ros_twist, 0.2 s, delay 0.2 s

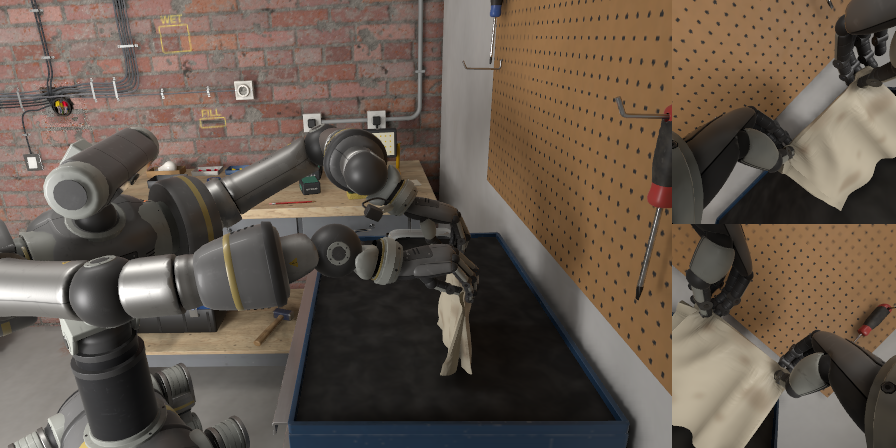R 784 323 151, 35 47 -81, 52 62 58, 0, tips 14 39 101, 17 50 105, 3 49 105, -11 44 102, -24 46 92. L 700 417 152, 23 18 -96, -77 -57 -29, 0, tips 15 -39 102, 19 -50 106, 4 -47 104, -11 -43 102, -23 -45 92. Camera 1143 -222 508, -71 61 -36, 67 74 -5

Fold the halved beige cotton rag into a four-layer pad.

right_twist: {linear: {x: 0.002, y: 0.000, z: 0.003}, angular: {x: 0.00, y: 0.00, z: 0.00}}
right_gripper: {position: 0.001}
right_thumb: {thumb_x: 0.000, thumb_y: 0.000, thumb_z: 0.000}
right_index: {index_x: 0.000, index_y: 0.000, index_z: 0.000}
right_middle: {middle_x: 0.000, middle_y: 0.000, middle_z: 0.000}
right_ring: {ring_x: 0.000, ring_y: 0.000, ring_z: 0.000}
right_little: {little_x: 0.000, little_y: 0.000, little_z: 0.000}
left_twist: {linear: {x: 0.000, y: 0.003, z: -0.002}, angular: {x: 0.00, y: 0.00, z: 0.00}}
left_gripper: {position: 0.000}
left_thumb: {thumb_x: 0.000, thumb_y: 0.000, thumb_z: 0.000}
left_index: {index_x: 0.000, index_y: 0.000, index_z: 0.000}
left_middle: {middle_x: 0.000, middle_y: 0.000, middle_z: 0.000}
left_ring: {ring_x: 0.000, ring_y: 0.000, ring_z: 0.000}
left_little: {little_x: 0.000, little_y: 0.000, little_z: 0.000}
